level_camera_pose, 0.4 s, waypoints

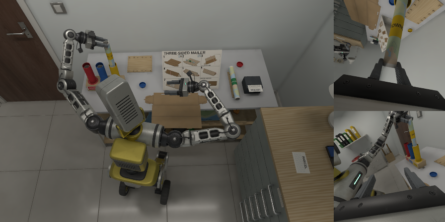R 1 1135 796, -97 21 11, 15 24 96, 80. L -377 1066 1080, 84 50 20, -24 1 97, 34. Base. Camera 1508, 0 87 49, 100 0 0
R500784449403521511515524596080 L406766520584550520476501597034 B500500500

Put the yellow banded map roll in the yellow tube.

R500784449403520511515523596080 L406799520584550520476501597032
